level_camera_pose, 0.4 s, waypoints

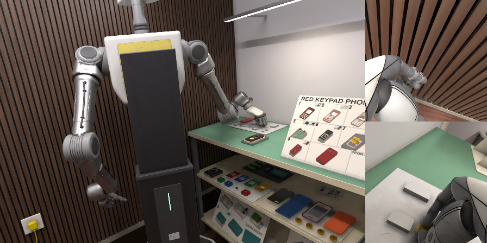R 482 460 1458, 20 98 9, 56 -4 -83, 1, tips 18 38 122, 19 63 124, 7 47 80, -11 43 71. L -435 696 1115, 57 65 49, 81 -36 -46, 104, tips 9 10 133, 25 -112 135, 6 -113 135, -11 -113 131. Base. Camera 1319, -3 25 97, 99 11 0
R621615615520598509556496417001t500500500i500500500m500500500r500500500 L391674529557565549581464454104t500500500i500500500m500500500r500500500 B500500500

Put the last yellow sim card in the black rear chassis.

R621612615520598509557496418000t500501500i500498500m500500496r500501496
